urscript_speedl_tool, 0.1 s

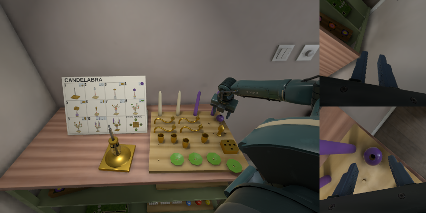R 326 486 574, 20 94 28, 81 0 -58, 57. L -493 331 -12, -22 94 28, -80 0 -61, 20. Base. Head -35 37. Camera 566, 0 61 80, 100 0 0

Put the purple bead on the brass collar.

speedl(in_tool([-0.005, 0.004, 0.056, 0.00, 0.00, 0.00]), a=5) # right
rq_move(122) # right
speedl(in_tool([0.000, 0.000, 0.000, 0.00, 0.00, 0.00]), a=5) # left
rq_move(208) # left
set_base([0.000, 0.000, 0.00])
set_head([0.00, 0.00])
